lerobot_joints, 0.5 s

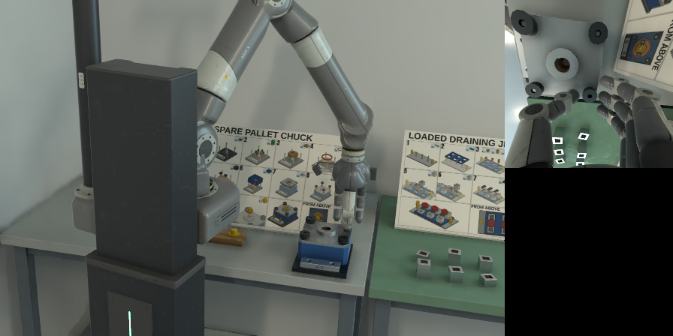R joints 14 33 -24 117 17 38 -83, 460 -266 850, 4 0 -100, 96 28 4, 34, tips 0 -29 176, 30 27 178, 0 28 178, -30 28 178. Torso joints 743. Base. Camera -1125 -732 1575, 85 41 -34, 44 -90 3
{"j1.pos": 13.9, "j2.pos": 33.3, "j3.pos": -24.1, "j4.pos": 117.4, "j5.pos": 17.2, "j6.pos": 38.3, "j7.pos": -83.2, "grip.pos": 22, "thumb_x.pos": 0.0, "thumb_y.pos": -29.5, "thumb_z.pos": 175.5, "index_x.pos": 30.3, "index_y.pos": 27.1, "index_z.pos": 177.7, "middle_x.pos": 0.0, "middle_y.pos": 27.9, "middle_z.pos": 178.2, "ring_x.pos": -30.3, "ring_y.pos": 27.6, "ring_z.pos": 177.7, "t1.pos": 742.7, "forward.pos": 0.0, "left.pos": 0.0, "turn_left.pos": 0.0}

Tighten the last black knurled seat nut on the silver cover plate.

{"j1.pos": 13.2, "j2.pos": 33.5, "j3.pos": -25.0, "j4.pos": 117.3, "j5.pos": 17.5, "j6.pos": 38.8, "j7.pos": -81.0, "grip.pos": 16, "thumb_x.pos": 0.0, "thumb_y.pos": -25.5, "thumb_z.pos": 175.5, "index_x.pos": 30.3, "index_y.pos": 23.1, "index_z.pos": 177.8, "middle_x.pos": 0.0, "middle_y.pos": 22.9, "middle_z.pos": 178.2, "ring_x.pos": -30.3, "ring_y.pos": 23.6, "ring_z.pos": 177.7, "t1.pos": 742.7, "forward.pos": -0.1, "left.pos": -0.1, "turn_left.pos": 0.0}
